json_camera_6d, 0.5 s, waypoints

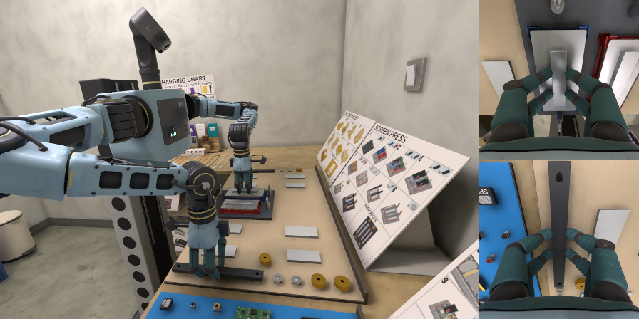R -66 250 506, 9 95 29, 19 -31 93, 17, tips 19 -16 131, 19 17 131, -19 17 131, -19 -17 131. L 20 112 853, 9 95 30, -21 31 -93, 17, tips 19 16 131, 19 -17 131, -19 -17 131, -19 17 131. Base. Camera 410, -9 -95 -29
{"right": {"position": [-0.066, 0.250, 0.506], "rotation": [-0.977, 0.024, 0.210, 0.193, -0.306, 0.932], "gripper": 0.017, "thumb": [0.019, -0.016, 0.131], "index": [0.019, 0.017, 0.131], "middle": [-0.019, 0.017, 0.131], "ring": [-0.019, -0.017, 0.131]}, "left": {"position": [0.020, 0.112, 0.853], "rotation": [0.973, -0.020, -0.229, -0.212, 0.308, -0.928], "gripper": 0.017, "thumb": [0.019, 0.016, 0.131], "index": [0.019, -0.017, 0.131], "middle": [-0.019, -0.017, 0.131], "ring": [-0.019, 0.017, 0.131]}, "base": [0.000, 0.000, 0.000]}

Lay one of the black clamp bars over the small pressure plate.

{"right": {"position": [-0.069, 0.226, 0.499], "rotation": [-0.978, 0.023, 0.209, 0.192, -0.304, 0.933], "gripper": 0.002, "thumb": [0.019, -0.009, 0.128], "index": [0.019, 0.005, 0.126], "middle": [-0.019, 0.004, 0.126], "ring": [-0.019, -0.005, 0.126]}, "left": {"position": [0.020, 0.112, 0.853], "rotation": [0.974, -0.020, -0.227, -0.210, 0.308, -0.928], "gripper": 0.002, "thumb": [0.019, 0.007, 0.128], "index": [0.019, -0.004, 0.126], "middle": [-0.019, -0.004, 0.126], "ring": [-0.019, 0.004, 0.126]}, "base": [0.000, 0.000, 0.000]}
